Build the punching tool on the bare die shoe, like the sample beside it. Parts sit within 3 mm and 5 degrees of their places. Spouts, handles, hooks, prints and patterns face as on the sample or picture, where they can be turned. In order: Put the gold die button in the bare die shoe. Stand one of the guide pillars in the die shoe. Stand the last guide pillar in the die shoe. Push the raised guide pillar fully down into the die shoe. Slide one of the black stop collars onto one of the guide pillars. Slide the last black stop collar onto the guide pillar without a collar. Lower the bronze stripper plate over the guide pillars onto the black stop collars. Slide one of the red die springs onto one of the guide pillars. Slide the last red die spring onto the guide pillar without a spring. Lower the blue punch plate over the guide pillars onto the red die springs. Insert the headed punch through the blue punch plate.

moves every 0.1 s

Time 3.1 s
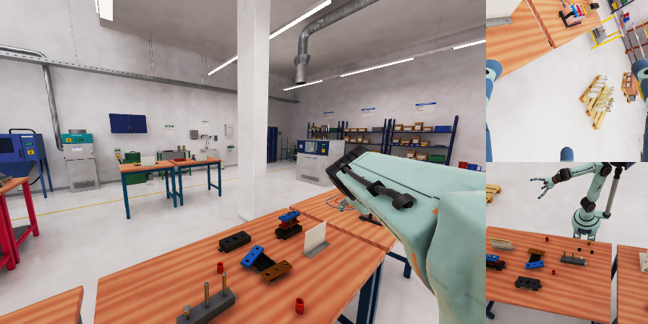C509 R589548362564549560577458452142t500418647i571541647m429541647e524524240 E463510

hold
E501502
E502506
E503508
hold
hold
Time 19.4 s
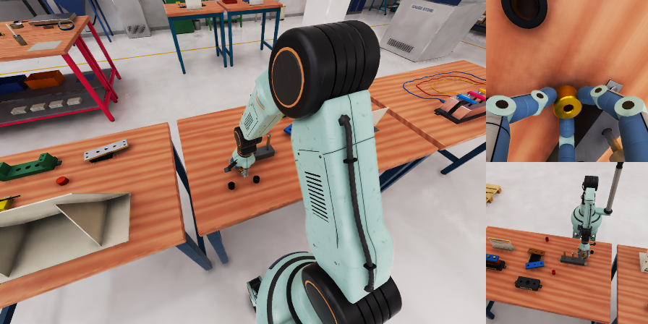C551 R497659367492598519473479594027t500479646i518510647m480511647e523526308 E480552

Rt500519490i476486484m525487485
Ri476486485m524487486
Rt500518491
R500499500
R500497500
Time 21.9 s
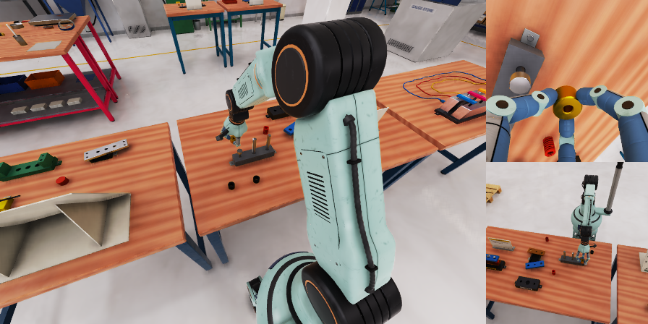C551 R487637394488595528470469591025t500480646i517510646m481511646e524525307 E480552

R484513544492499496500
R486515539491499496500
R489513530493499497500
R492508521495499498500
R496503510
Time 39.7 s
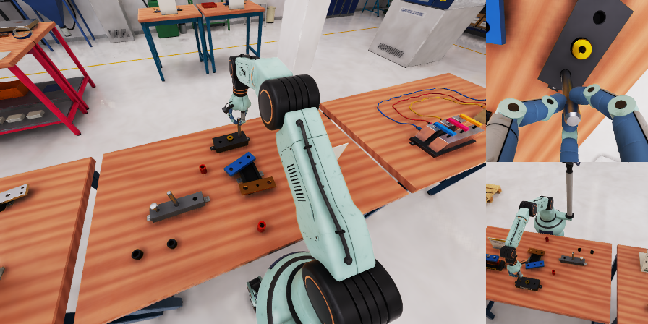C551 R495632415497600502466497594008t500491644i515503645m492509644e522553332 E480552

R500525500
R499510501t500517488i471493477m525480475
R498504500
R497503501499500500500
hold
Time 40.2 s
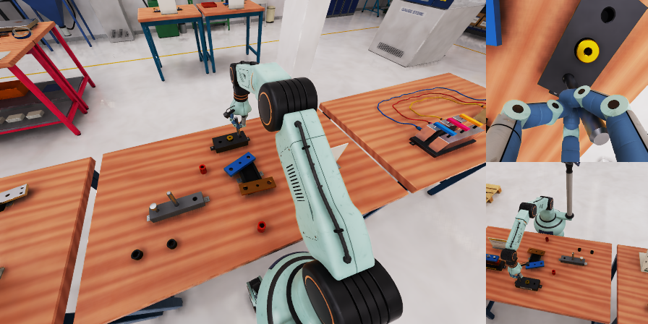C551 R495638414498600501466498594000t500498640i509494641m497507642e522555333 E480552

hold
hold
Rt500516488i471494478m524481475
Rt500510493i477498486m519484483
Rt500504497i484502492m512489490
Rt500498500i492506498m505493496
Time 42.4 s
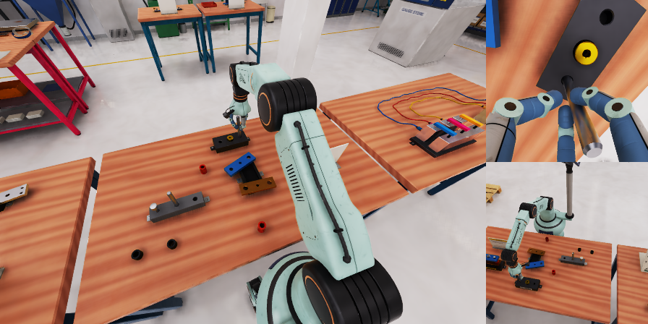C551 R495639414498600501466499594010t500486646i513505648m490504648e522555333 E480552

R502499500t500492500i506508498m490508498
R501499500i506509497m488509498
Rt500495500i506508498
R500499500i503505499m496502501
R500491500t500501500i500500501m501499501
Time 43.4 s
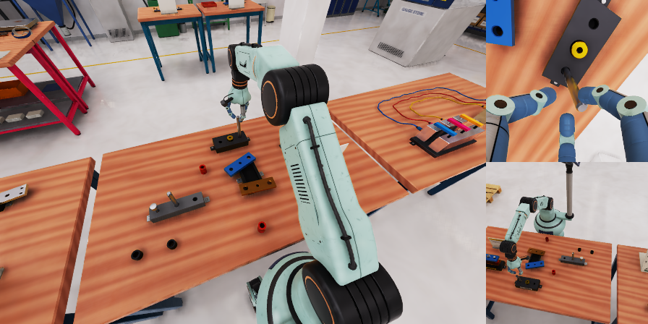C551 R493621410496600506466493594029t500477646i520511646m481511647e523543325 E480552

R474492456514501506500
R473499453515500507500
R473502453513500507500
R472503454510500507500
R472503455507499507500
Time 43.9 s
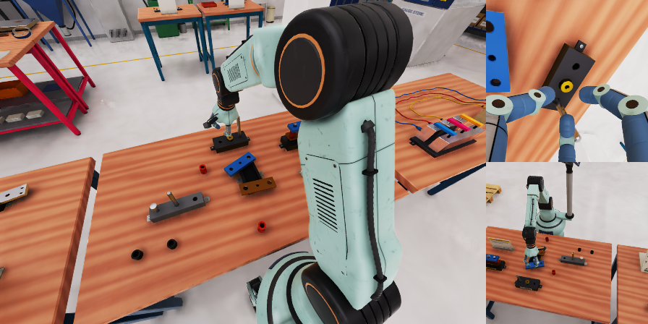C551 R477619386484594531469465589031t500476646i521512646m480512647e524520299 E480552

R472503455505499507500
R472503455502499506500
R471503455499499504500
R471503456497499504500
R472502457496499504500
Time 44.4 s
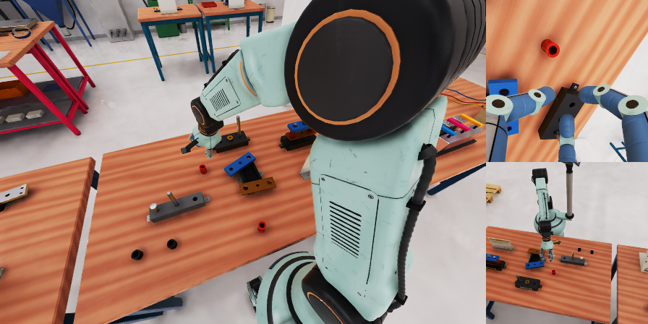C551 R461621362474590534472459587031t500476646i521512646m480512647e524513286 E480552

R471502455496499503500
R472503456496499503500
R471502456495499503500
R471502457495498502500
R471502458494498501500
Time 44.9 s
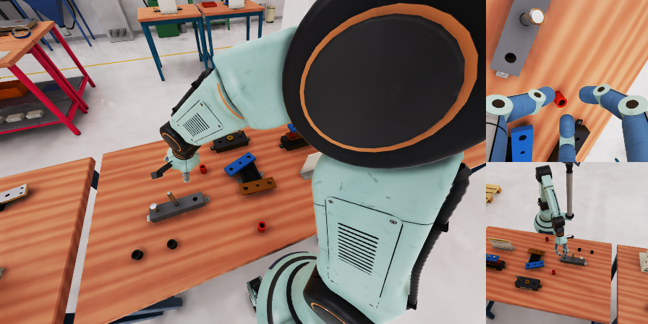C551 R445622337469591527472464589031t500476646i521512646m480512647e521512279 E480552

R472502459493499499500
R478502468494499498500
R484502476495499498500
R492501486496500499500
hold
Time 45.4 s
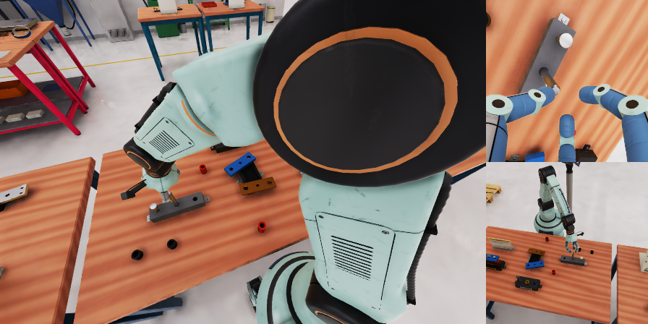C551 R435623321472594518471473592031t500476646i521512646m480512647e516513277 E480552

R500500500
hold
hold
R500502500499500498500
R500505500497500495500
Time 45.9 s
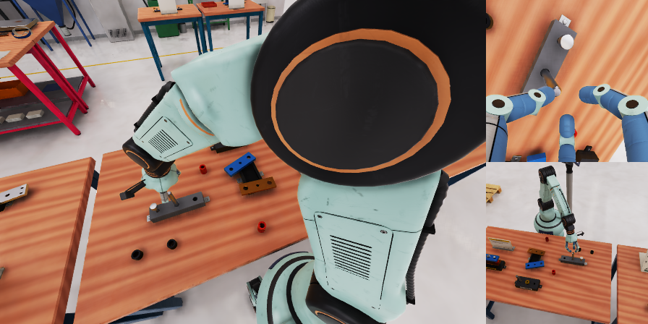C551 R435623321472594517471474592031t500476646i521512646m480512647e515513277 E480552

R499507500494500491500
R499510500492500488500
R499515501492500487500
R499520501493499488500
R499521501495499490500
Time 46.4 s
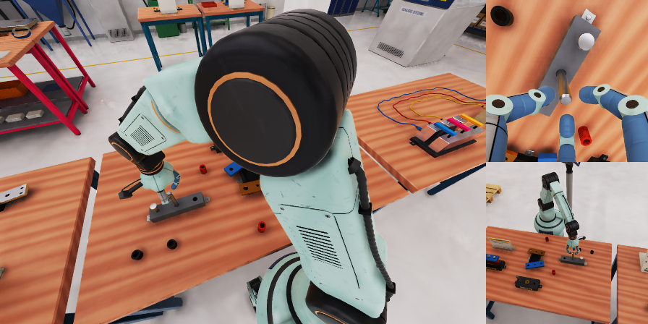C551 R435629321491599505467492594031t500476646i521512646m480512647e505520283 E480552

R499518500496500493500t500502500i498499500m502499500
R499511500497500496500t500504500i496498500m504497500
R500505500t500504500i496498500m504497500
Rt500504500i496498500m505497500
Rt500504500i496498500m505498500
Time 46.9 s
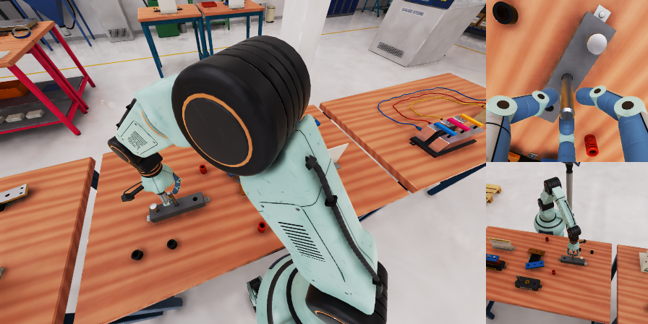C551 R435636321500600500466500594023t500480646i517510647m483509647e499524286 E480552

Rt500504500i496498500m505498500
Rt500504500i496498500m505497500
R500501500t500504500i496497500m505497500
Rt500504500i496497500m501499499
Rt500507496i489494494m511494493
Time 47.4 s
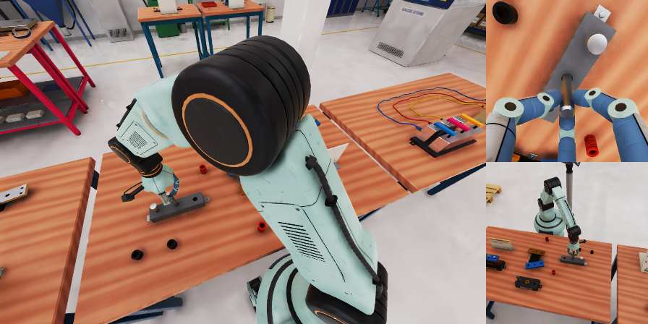C551 R435636321500600500466500594013t500485647i513508648m488507648e499524286 E480552

Rt500518489i476486482m525486481
Rt500524484i469482474m531482474
R500499500t500520488i474485480m526485480
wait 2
Ri475485480m526486481
R500498500
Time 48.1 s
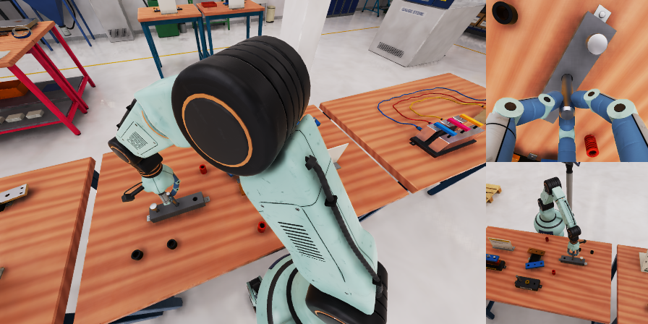C551 R435636321500600500466500594009t500487645i511507646m490506646e499524286 E480552

R500496500
R500490500
R500483500
R500474500
R500469499t500522486i472483477m528484478
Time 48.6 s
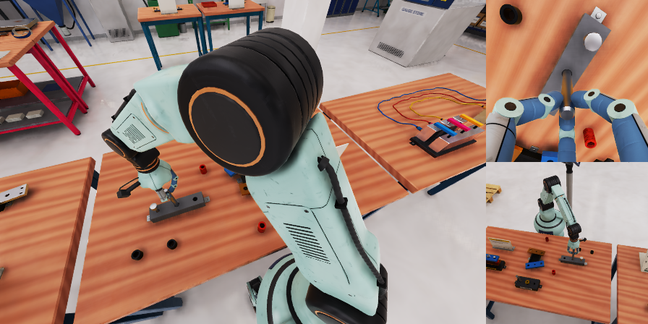C551 R435629321500600500466500594009t500487645i511507646m490506646e502522285 E480552

R500473499t500524484i469481473m531483474
R500480500t500527482i467480469m534481470
R500488501
Rt500527482
hold
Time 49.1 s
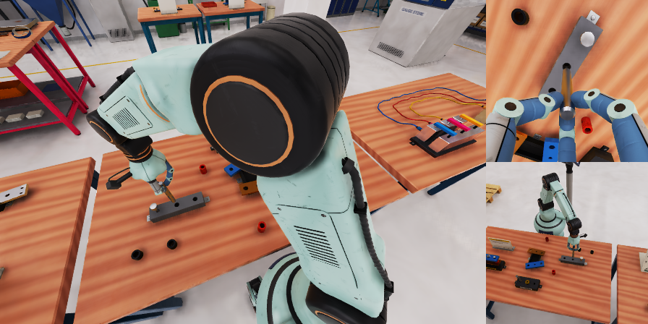C551 R435619321500600500466500594009t500487645i511507646m490506646e505520283 E480552

hold
R505500510503500503500
R511500522505500506500
R517500534507500509500
R520500544510501511500
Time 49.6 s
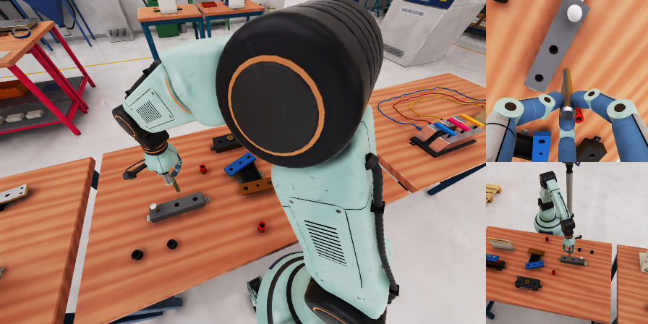C551 R440620332490599508467489594009t500487645i511507646m490506646e510518284 E480552

R521500547512501511500
R521500548513500511500i466479468
R521500548512500509500
R522500549511501506500
R521500549508501502500
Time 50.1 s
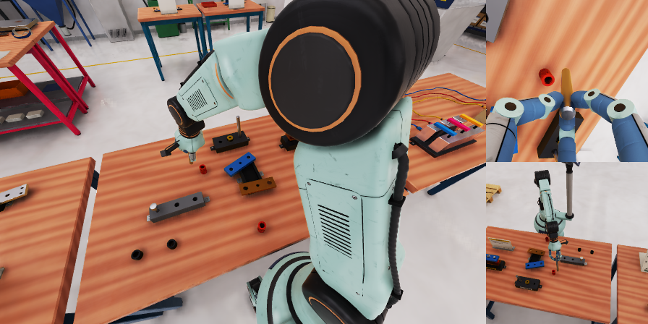C551 R450620357475593527471466590009t500487645i511507646m490506646e518516287 E480552

R520501549503500498500
R519500550497500494500
R519500551493501491500
R519500551491501491500
R519500551489500490500
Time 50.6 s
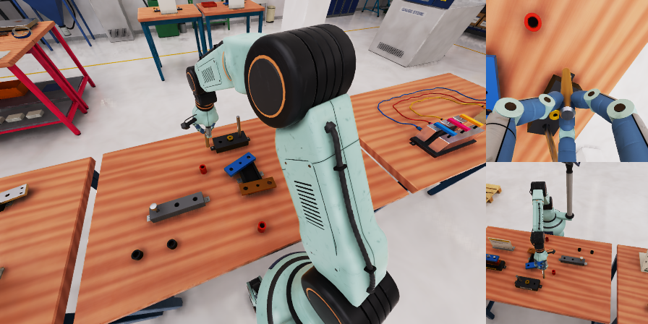C551 R463621387487598517468479592009t500487645i511507646m490506646e515526304 E480552

R518500549487500491500
R516500545488500493500
R513499535491500495500
R509499523494500496500
R504498511
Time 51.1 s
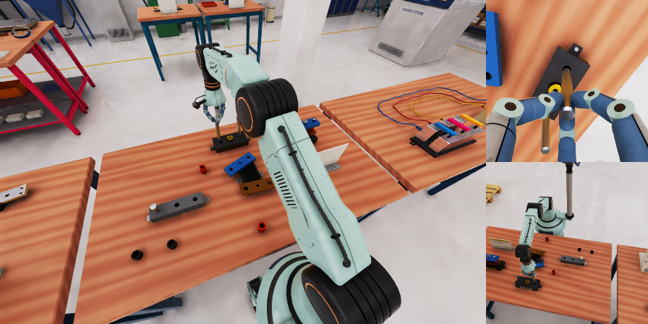C551 R470621405498600498467501594009t500487645i511507646m490506646e511553327 E480552

hold
hold
R500499500
R500501501
R500507502
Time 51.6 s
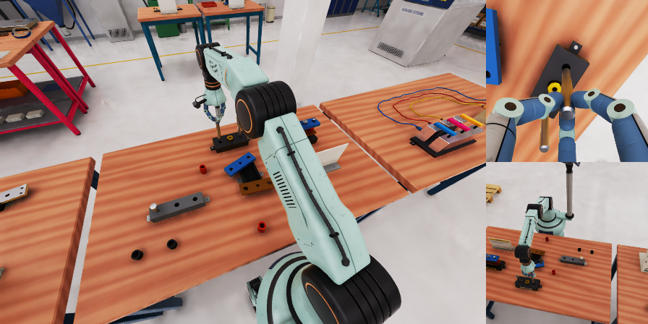C551 R470622406498600499467500594009t500487645i511507646m490506646e510555328 E480552

R501513502499500499500
R501514501
R500511501
R500510500
R500511500i466479467m533482471
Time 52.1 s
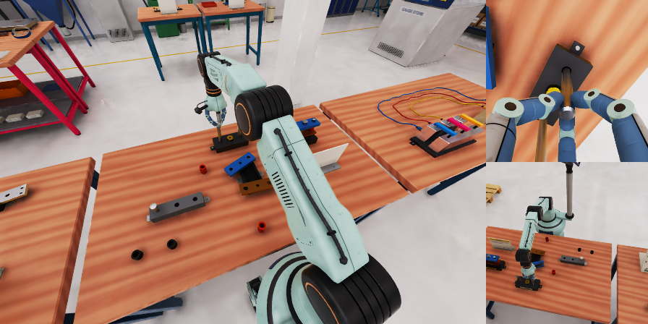C551 R470629406499600498467501594009t500487645i511507646m490506646e510558330 E480552

R500511500
R500515499
R500520500
R500523501i467480470m534480469
R500526500
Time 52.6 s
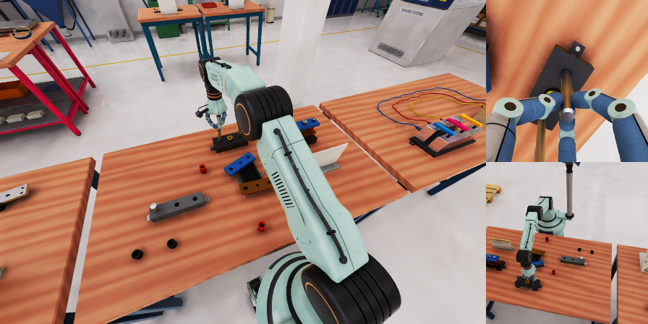C551 R470633407499600499467500594008t500487645i511507645m491505645e509558331 E480552

R500526500
R500521500
hold
Rm532481471
hold
R499511500
R499506501
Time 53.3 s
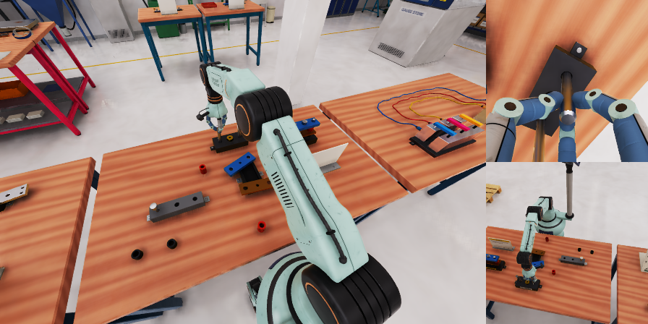C551 R470636407499600499467501594008t500487645i511508645m491505644e509559331 E480552

R500502501t500521487i473483479m526485480
R500501501t500508497i490494495m510494495
R500501501t500499500i500501500m500501500
R500501500t500497500i502502500m498502500
R500500500t500496499i503502499m496503499
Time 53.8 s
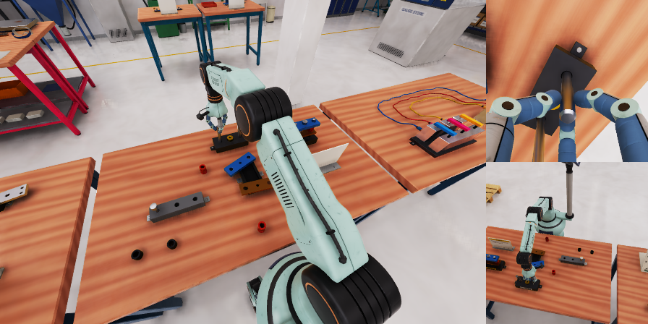C551 R471636406499600498467501594014t500484646i514509646m490506645e510559330 E480552

R500490500t500493500i506502500m492505501
R500479500t500494501m491505502
R503468501501500500500t500497501m494503502
R508463503502500501500t500497501i504502501m495502501
R521470509505500502500
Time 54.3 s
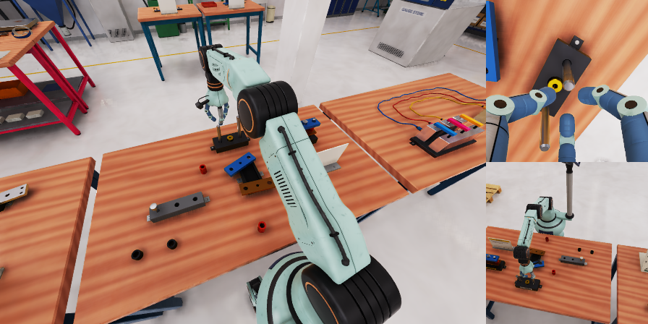C551 R472623407499600500467500594028t500478646i519511646m481511646e511555329 E480552

R534482516509500502500
R539493518510500502500
R537498517510500502500
R528500513508500502500
R519500509505500501500
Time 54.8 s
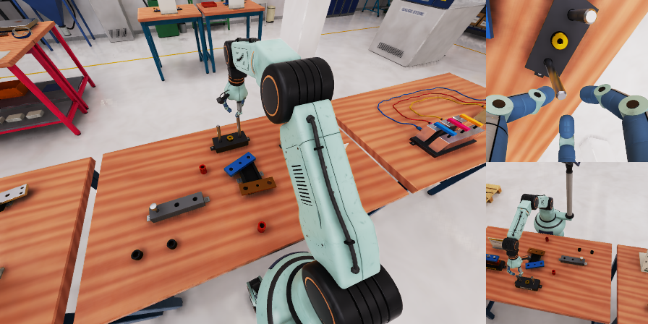C551 R491618417494598517467482593033t500476647i521512647m479512647e522542324 E480552

R509500504503500500500
R502500502
hold
hold
R500503501497500499500
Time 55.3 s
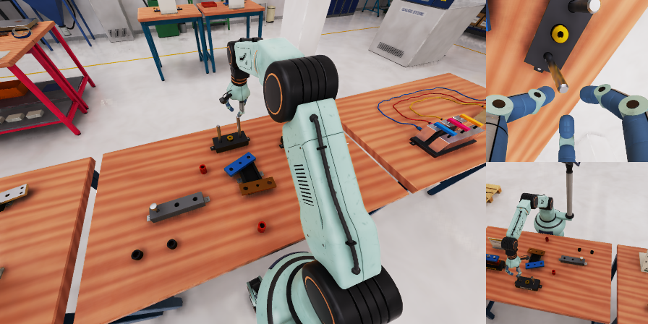C551 R493618418494598519467481592033t500476647i521512647m479512646e524541324 E480552

R500507502494500498500
R499511503492500498500
R499514503490500497500
R500517501492500497500
R500520500494500498500
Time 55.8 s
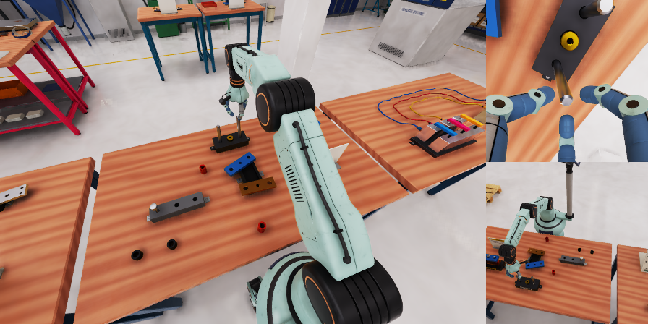C551 R493625418499600504466496594033t500476647i521512647m479512646e521554332 E480552

R500517499495500499500
R501514499496500499500t500505500i495497500m504498500
R501509499
R500504500t500506500i495497500m504498500
Rt500505500i495497500m504498500
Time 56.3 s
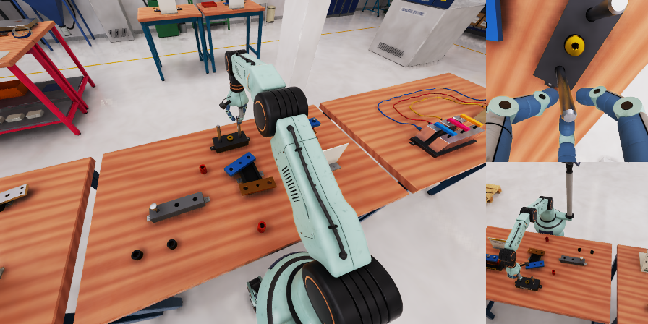C551 R493630418500600499466501594022t500482647i516510647m483510647e520561336 E480552

Rt500505500i496497500m504498500
R500500500t500505500i495497500m504498500
Rt500505500i495497500m504497500
Rt500505500i495497500m501500500
R500501500t500506497i493496496m507496496
Rt500517490i478488485m522487486
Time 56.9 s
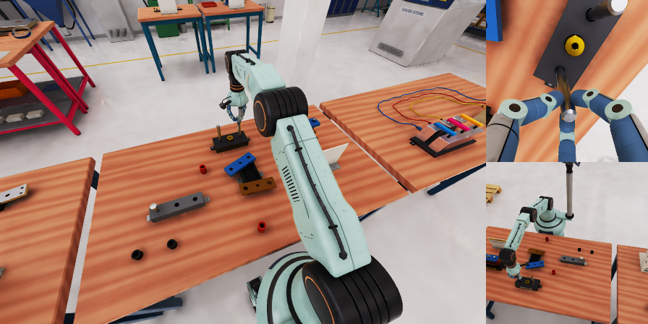C551 R493630418500600499466501594012t500487647i511507648m486509647e520561336 E480552

Rt500522485i472484477m528483479
Rt500521487i473485479
hold
R500499500
Ri474486480
hold
R501499497
R503499494
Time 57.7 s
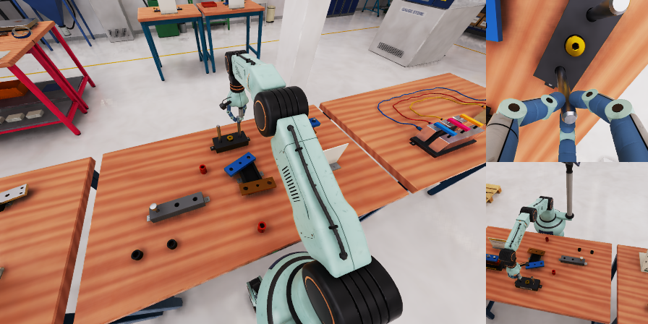C551 R493631417500600499466501594009t500489646i510505646m487508646e520560335 E480552

R504498492
R504498492
R502499495
Ri473488480
Ri472488479m528483479
Rt500521487
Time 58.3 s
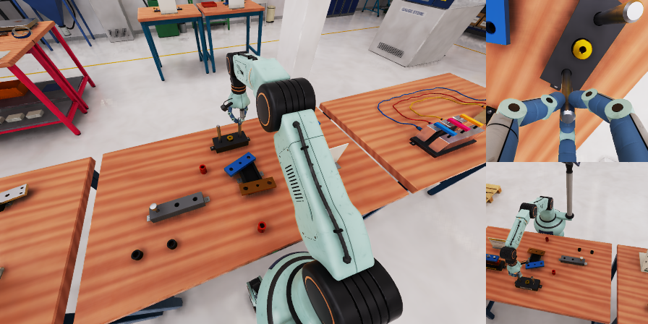C551 R494630414500600500466501594009t500489646i510505646m487508646e521555332 E480552

R500500499t500522486i471487478m529482477
R501503500i470487477m530481476
R501506500t500523485i469487476
R501510500t500524484i468486474m532480474
R501514500t500527481i465484470m534478469
R501518500i465484470m535478468
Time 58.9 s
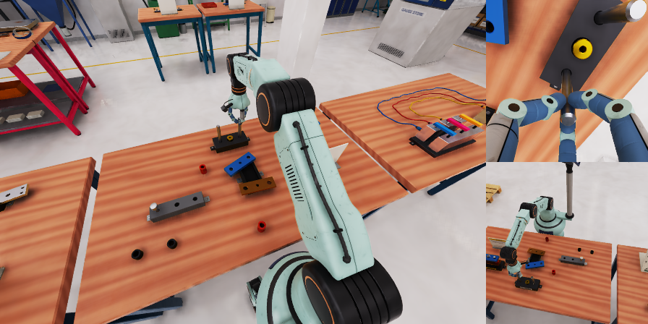C551 R494631415500600500466500594008t500491645i510504645m487509646e521555333 E480552

R500520500t500527481i466482469m535479469
R500518501i467483470
Rt500519486i469487473m526484476
Rm526484476
Rt500495505i499504504m496501505
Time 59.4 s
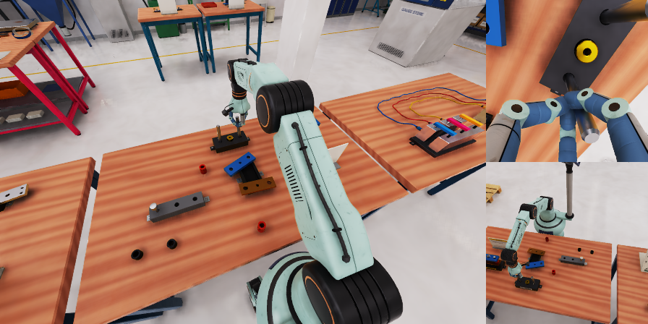C551 R495636414500600499466501594000t500496642i508500644m495504642e521556334 E480552

Ri498504503
Rt500498503i497503502m498501503
Rt500503501i493502500m503499501
Rt500504500m505499500
Rt500489500i507508499m493506500
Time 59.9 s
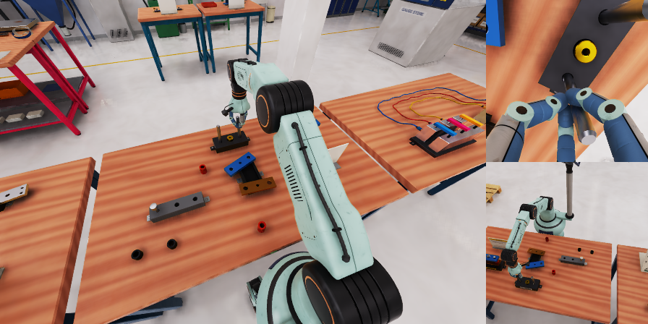C551 R495636414500600499466501594002t500493647i510500648m491504648e521556334 E480552

R499500501t500485499i510509498m488509498
Ri510510499m487510498
Ri507509500
R500498501i502504500m498501500
R498494503m501499501
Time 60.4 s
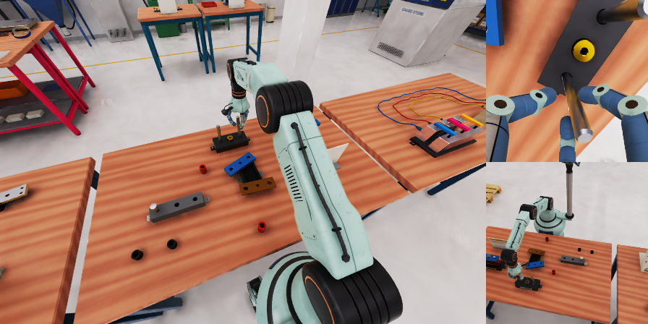C551 R494635415500600499466501594031t500478646i520512646m479513646e521557334 E480552

R496491504m502498501
R496487504501500500500
R497484503i499499500m501499500
R498482503501500501500
R498482503
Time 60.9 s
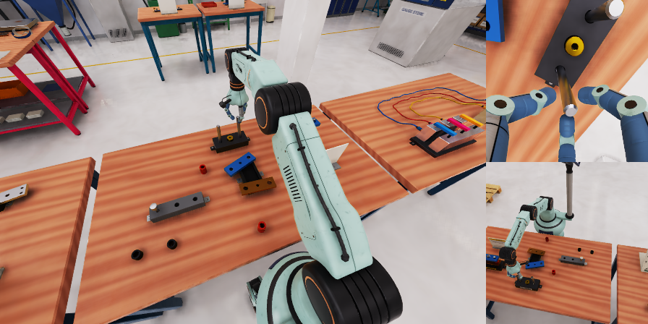C551 R493627417499600501466499594028t500478646i519511646m480511646e520558334 E480552

R498482502501500500500
R498483502502500500500t500504500i496498500m504498500
R499485502502500501500
R500488502502500501500t500504500i496498500m504498500
Rt500504500i496498500m504497500
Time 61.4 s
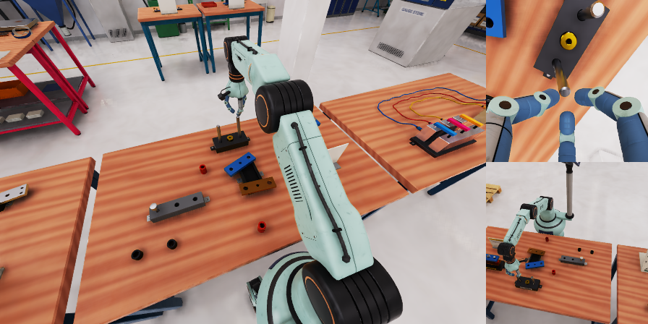C551 R492619418498600504466496594020t500482646i515509646m484509647e521556333 E480552

Rt500504500i496498500m504497500
R499500500t500504500i496498500m504497500
Rt500504500i496498500m505498500
R500500500t500504500i496498500m504498500
Rt500504498i493496496m507496496
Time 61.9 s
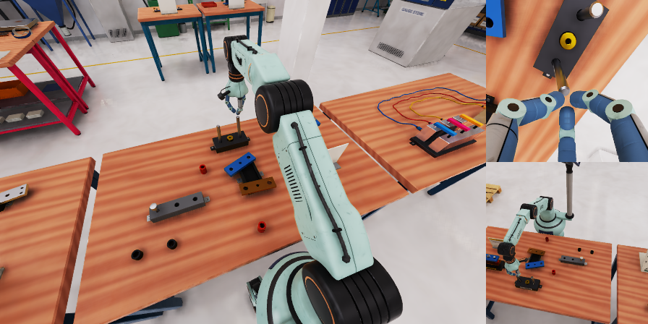C551 R492619418499600504466496594007t500489646i510506647m490506647e521556333 E480552

Rt500501500i498499500m502499500
Rt500506497i492495495m508495495
Rt500502502i499499502m502499502
R500501500t500502501i498499501m502499501
R500503500499500500500t500503501m502499501
R500506501498500499500t500502499i498499499m503499499
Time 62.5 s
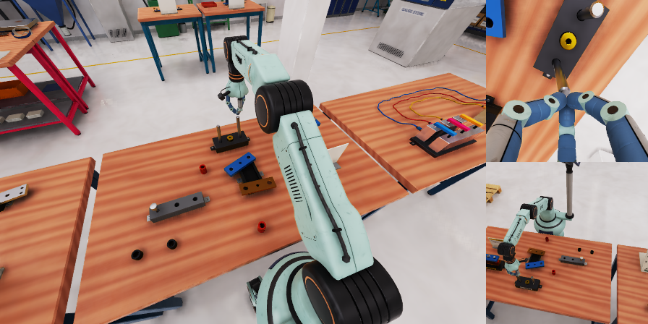C551 R492619418499600504466496594001t500491647i507504647m493504647e521556333 E480552

R501508501497500498500t500506497i493496496m508496496
R501509500497500499500t500504498i495497497m506497497
R501507500498500500500
R501506500m505497497
R500505499
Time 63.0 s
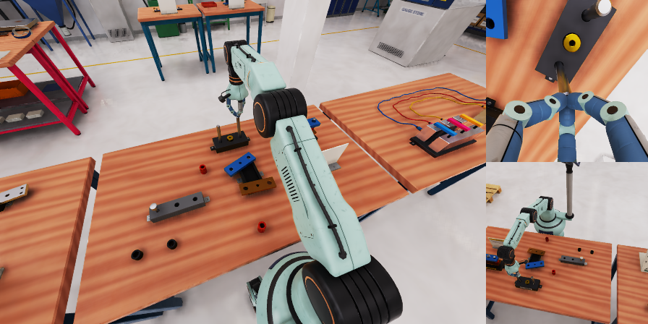C551 R493624418500600499466501594000t500492647i507504647m494504647e520562336 E480552

R501504497t500504498
R502504496
R503504495499500499500
R504503494t500505497i493496496m507496496
R504504494t500506497i492496496m508495495
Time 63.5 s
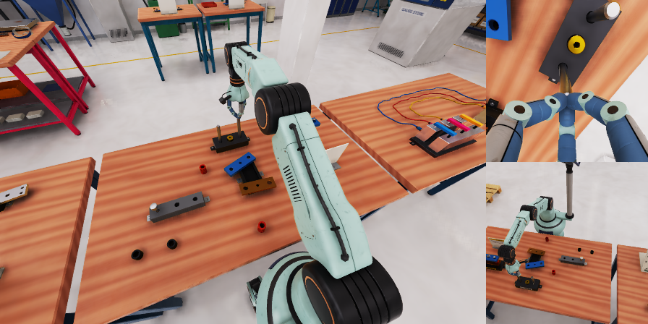C551 R494624416501600499466501594000t500492646i507503646m494504647e521557334 E480552

R503504495
hold
hold
R501506500
R501509500
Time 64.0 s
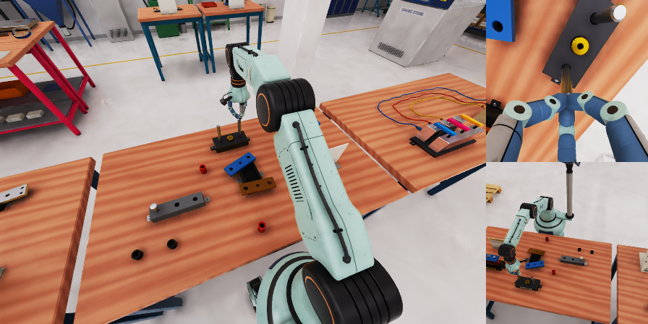C551 R494624415500600500466501594000t500492646i506503646m494503646e521555333 E480552

R501511500t500504499i496498499m505497498
R501514500t500506497i493497497m508496496
R501517500
R500519501
R500519501
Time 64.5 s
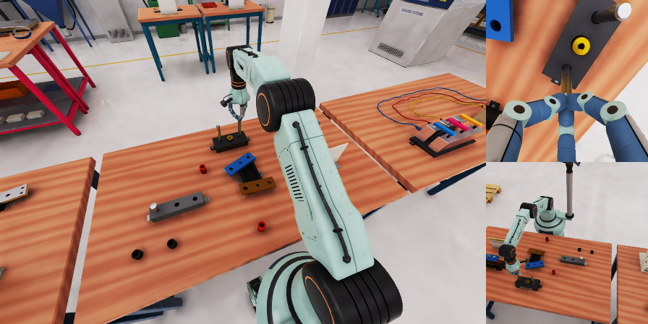C551 R494626416500600500466500594000t500492646i506502645m493503647e521555333 E480552

R500519500
hold
hold
R500513501
hold
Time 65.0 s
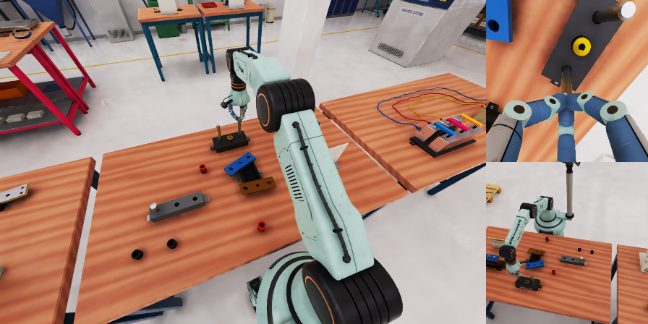C551 R495627416500600500466500594000t500492646i506502645m493503647e521555334 E480552

R500511500
R500500499
R498489497500500500500
R492482485505497502500t500499499i500500499m502499498
R487482469509494504500t500487500i511507500m489506499
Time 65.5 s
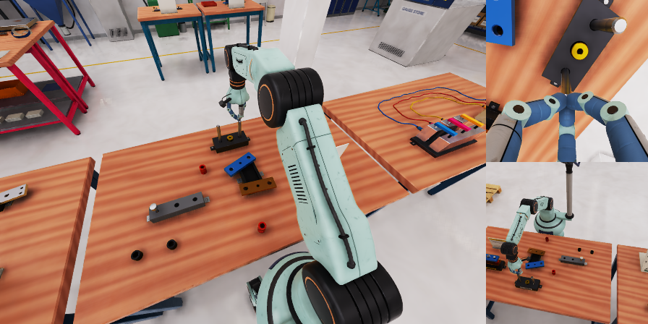C551 R492622410498600504463495593000t500491646i507503646m493504647e522548328 E480552

R484493458512493505500t500479501i519511501m482511500
R481504453514492505500t500481501i518511501m482511501
R481511451514491505500t500489500m488507501
R481512451514490505500
R480512450512490505500i502501500
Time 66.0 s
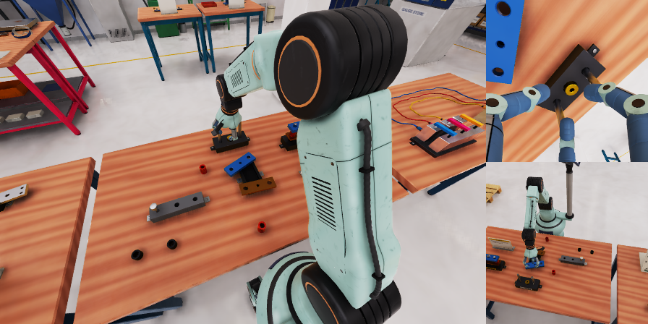C551 R482624388487595528451470582042t500470647i525515647m475514647e524522302 E480552

R480512451509491505500
R480513452505491503500
R479512453502491501500
R478511453499491500500
R479511453497490499500
